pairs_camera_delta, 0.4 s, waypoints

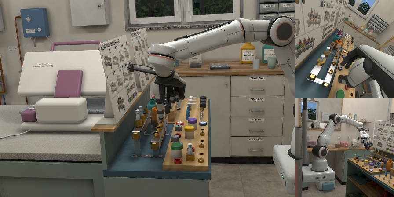R 59 51 1353, -2 93 38, 27 -36 89, 35, tips 21 38 177, 34 94 178, 9 95 178, -14 57 92, -30 55 84. Base. Camera 1435, -5 -97 -25

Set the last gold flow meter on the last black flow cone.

position x=+79 y=+69 z=-69 rotation rx=-5.7 ry=+26.5 rz=+4.8 grip=-1 thumb thumb_x=+0 thumb_y=+0 thumb_z=+0 index index_x=+0 index_y=+0 index_z=+0 middle middle_x=+0 middle_y=+0 middle_z=+0 ring ring_x=+0 ring_y=+0 ring_z=+1 little little_x=+0 little_y=+0 little_z=+0 | base forward=+0 left=+0 turn_left=+0.0
